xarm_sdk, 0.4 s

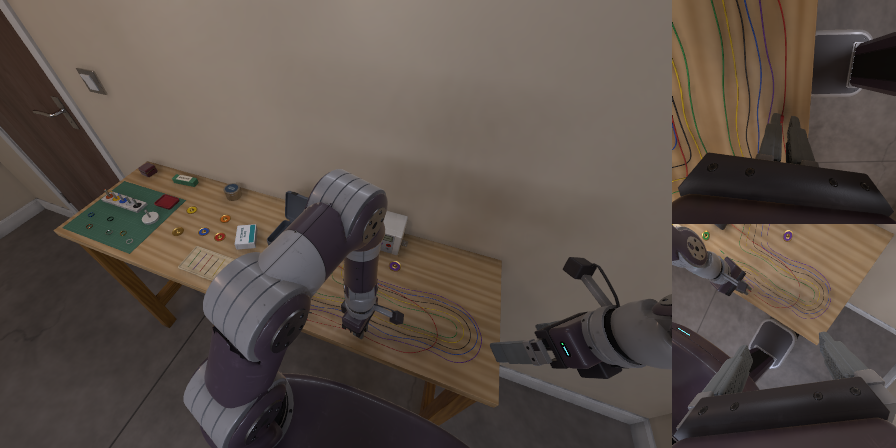R 294 -193 319, 19 33 -93, 66 -74 -13, 94. L 336 82 33, -1 -7 -100, -98 20 0, 13. Base. Head 21 48. Camera 15 27 807, 62 24 -74, 36 -93 0
right.set_servo_cartesian([293.6, -192.9, 319.5, -172.0, -20.8, 39.0])
right.set_gripper_position(850)
left.set_servo_cartesian([335.6, 82.0, 32.7, -179.9, -3.9, -101.7])
left.set_gripper_position(113)
base.move(0.0, 0.0, 0.0)
head.move(21.0, 48.0)

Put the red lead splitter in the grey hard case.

right.set_servo_cartesian([293.4, -192.9, 319.5, -172.0, -20.8, 39.0])
left.set_servo_cartesian([336.4, 82.3, 22.0, -179.8, -4.3, -98.9])
base.move(0.0, 0.1, 0.0)
